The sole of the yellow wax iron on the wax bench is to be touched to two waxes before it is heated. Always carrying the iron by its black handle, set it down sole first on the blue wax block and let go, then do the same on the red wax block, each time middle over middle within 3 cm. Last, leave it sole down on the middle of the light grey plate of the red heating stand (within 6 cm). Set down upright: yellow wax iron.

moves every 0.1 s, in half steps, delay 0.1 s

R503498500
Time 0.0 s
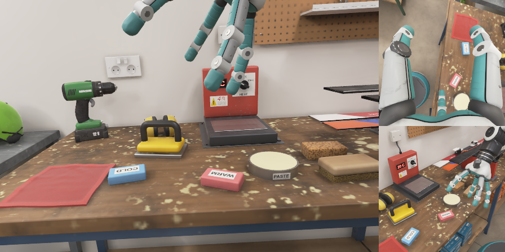C516 R499501336440580506556536575158t500410647i585472647m553573647r447573647l415472647e584372288

Ri502499499l498499499
Ri510497495l490497495
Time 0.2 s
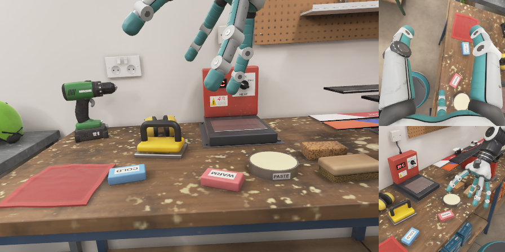C516 R499500336440580506556536575158t500410647i585472647m553573647r447573647l415472647e584372288

Ri519494489l481494489
Ri518494489l482494489
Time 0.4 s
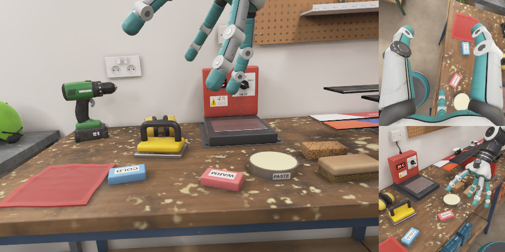C516 R499500336440580506556536575158t500410647i591470644m553573647r447573647l409470644e584372288

Ri516495489l484495489
Ri512496491l488496491
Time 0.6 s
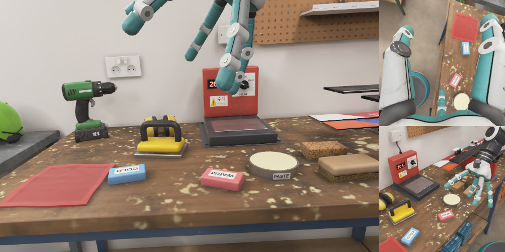C516 R499500336440580506556536575158t500410647i603466637m553573647r447573647l397466637e584372288

hold
hold
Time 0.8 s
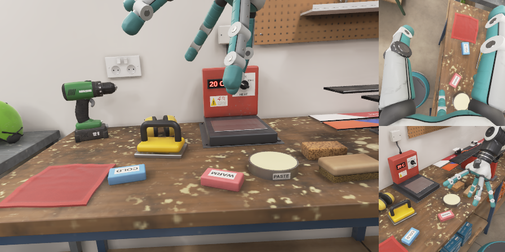C516 R499500336440580506556536575158t500410647i611464631m553573647r447573647l389464631e584372288

R503500503
R501500511501498498500t500504500m498497500r502497500
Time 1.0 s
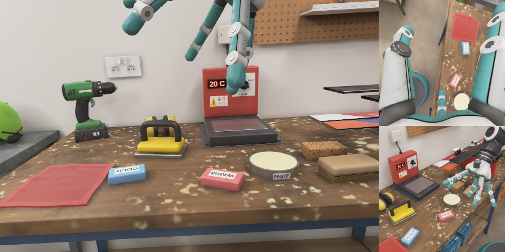C516 R499500336440580506556536575158t500410647i613463629m553573647r447573647l387463629e584372288

R496502526503498497500t500507500m496494500r504494500
R491504550507496495500t500510500m494492500r506492500
